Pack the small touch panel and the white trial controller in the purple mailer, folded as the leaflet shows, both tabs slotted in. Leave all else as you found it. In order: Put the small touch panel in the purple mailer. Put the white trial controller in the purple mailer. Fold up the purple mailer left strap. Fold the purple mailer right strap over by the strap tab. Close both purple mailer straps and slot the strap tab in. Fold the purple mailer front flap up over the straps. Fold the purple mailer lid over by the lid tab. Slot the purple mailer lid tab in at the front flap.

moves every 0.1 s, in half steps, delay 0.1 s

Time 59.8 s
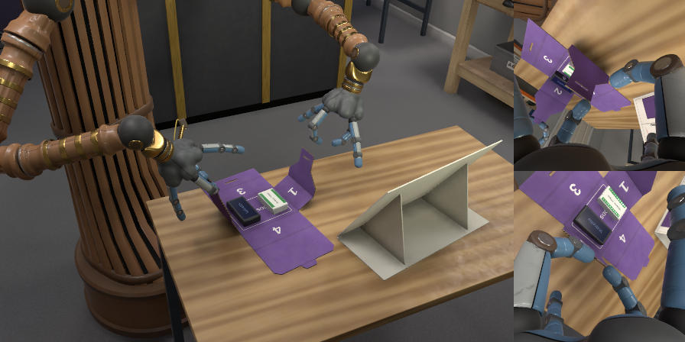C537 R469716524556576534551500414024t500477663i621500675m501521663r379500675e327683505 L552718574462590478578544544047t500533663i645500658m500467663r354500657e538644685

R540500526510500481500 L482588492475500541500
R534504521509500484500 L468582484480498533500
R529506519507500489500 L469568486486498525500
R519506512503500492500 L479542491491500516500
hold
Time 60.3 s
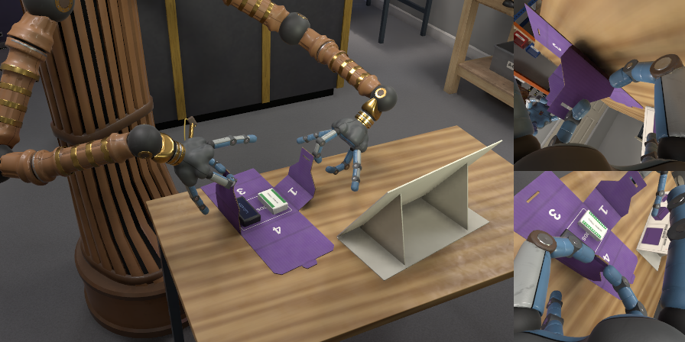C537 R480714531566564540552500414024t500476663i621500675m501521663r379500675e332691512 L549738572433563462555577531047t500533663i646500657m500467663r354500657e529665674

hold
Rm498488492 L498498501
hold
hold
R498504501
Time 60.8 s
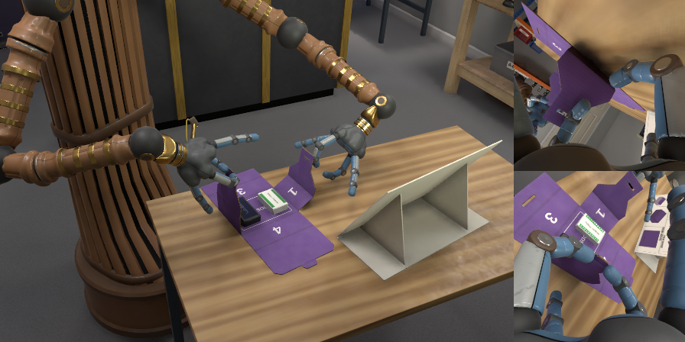C537 R481715532567562540552500414025t500476663i621500675m501521663r379500675e332692513 L548741571431561461553579530047t500533663i646500657m500467663r354500657e528667671

L498498501
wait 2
Rt500511492i500500499m498485490r499500499 L498498501
R496504500499500503500t500517487i501500499m498477483
R490502495493500511500t500519485i500500499m498473479
R482500492489500521500i497500501r502500501e520464452
R479500489482500530500t500520484i495500502r503500501 L498498501
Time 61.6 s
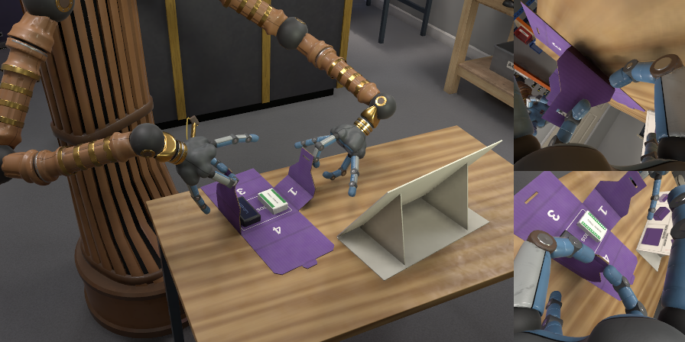C537 R480714531564566538551500414024t500477663i621500675m501521663r378500675e332691512 L548741571431561461553579530047t500533663i646500657m500467663r354500657e528667671

R475502486476500539500m497473478
R474504488473500547500r503500501
R477504490470500550500i498500501r503500501
R482506492469500553500e622434433
R487508494467500555500 Le504494494
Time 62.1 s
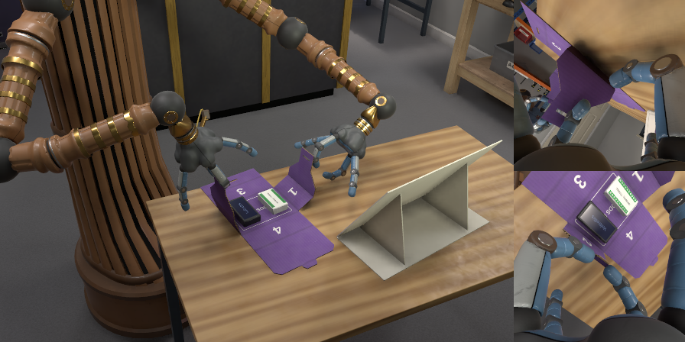C537 R473715526533592520551500414024t500477663i616500677m502521663r383500676e347675492 L547741571431561461553579530047t500533663i646500657m500467663r354500657e528667671

R490508497467500555500
R491508499467500555500
R491510499466502556500
R491514499464500557500e656432505
R493514498466500556500e653410508
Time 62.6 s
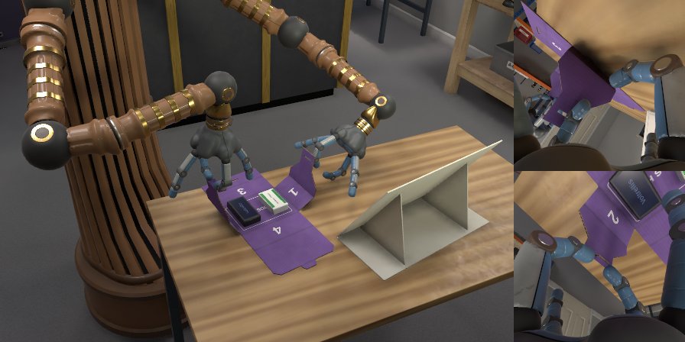C537 R469718524484598491551501414024t500477664i616500677m501521663r384500677e384658483 L548741571431561461553579530047t500533663i646500657m500467663r354500657e528666672

R494512496468500551500e644404518
R494512496471500543500e625422530
R494510496477502534500e601440535
R497506497484502521500e571458529
R507502502497500503500e532470511
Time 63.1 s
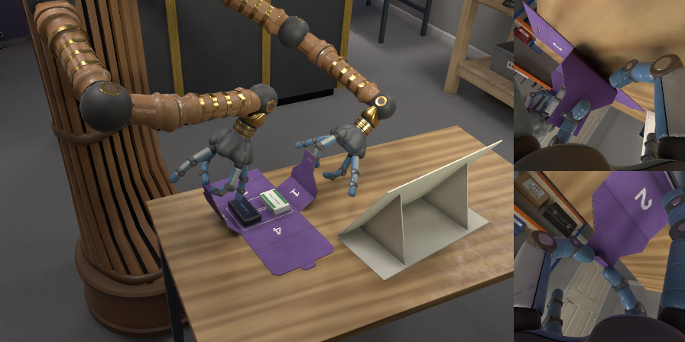C537 R466720523447579469551501414024t500477663i616500677m500521663r384500677e418637488 L548741571431561461553579530047t500533663i646500657m500467663r354500657e528666672

R514502508506500487500e507472497
R519504510509500479500e498464490
R522510513511502479500e499466492
R526514514511502479500e495476491
R527520515513500478500e488496492
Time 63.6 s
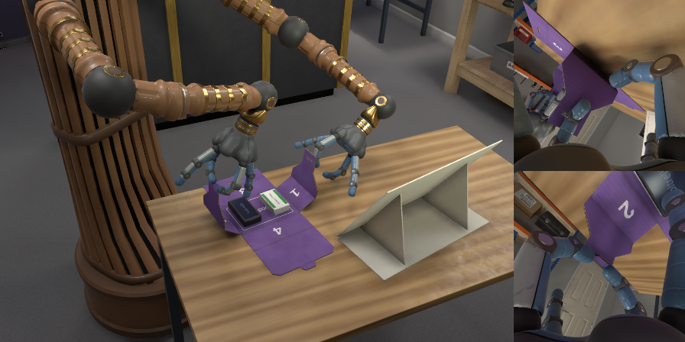C537 R471722526457586474551500414024t500477663i616500677m500521664r384500677e421628487 L548741571431561461553579530047t500533663i646500657m500467663r354500657e528666672

R525526516512500481500
R523530515511500483500
R519532512509500484500
R515532511508502486500
R512528508505500490500
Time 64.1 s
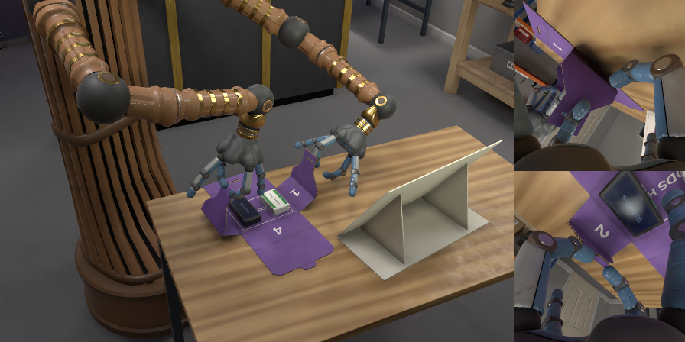C537 R479730530471594483551500414024t500477663i616500677m500521664r384500677e418630486 L548741571431561461553579530047t500533663i646500657m500467663r354500657e528666672

R503514503505500492500
R492492497507500489500
R479476489510500486500e440508471
R470466483512500481500
R464464479512500481500
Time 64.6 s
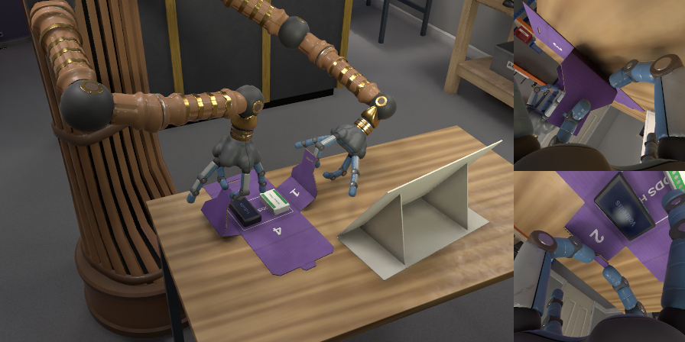C537 R478729530481598489551500414024t500477664i616500677m500521664r384500677e410634482 L548741571431561461553579530047t500533663i646500657m500467663r354500657e528666672

R464466479512500481500
R467474480512502481500
R472482483511502483500
R479488489508500488500t500511492m498484489
R487492494t500501499m500498499
